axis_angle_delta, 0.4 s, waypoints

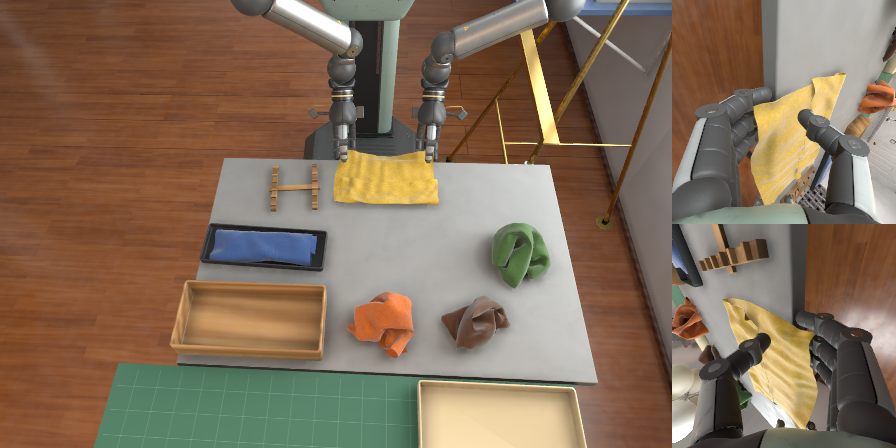R 515 -51 799, 67 5 -74, -74 0 -67, 28, tips 0 -24 145, 23 22 147, 0 21 147, -23 23 147. L 515 181 800, 68 -4 -73, 73 -2 68, 30, tips 0 25 145, 23 -22 147, 0 -23 147, -23 -22 147. Base. Camera 1435 9 1870, -54 -6 -84, -5 100 -4

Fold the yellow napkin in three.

right position: -0.2 0.0 0.2; rotation: 0.01 1.00 -0.05 0.3; gripper: 1.5; thumb: 0.0 0.7 -0.1; index: 0.0 -0.6 -0.1; middle: 0.0 -0.6 -0.1; ring: 0.0 -0.6 0.0
left position: -0.2 0.0 0.3; rotation: -0.07 0.74 0.66 0.7; gripper: 1.9; thumb: 0.0 -0.8 -0.2; index: 0.0 0.7 -0.1; middle: 0.0 0.6 -0.1; ring: 0.0 0.7 -0.1
base: 0.0 0.0 0.0
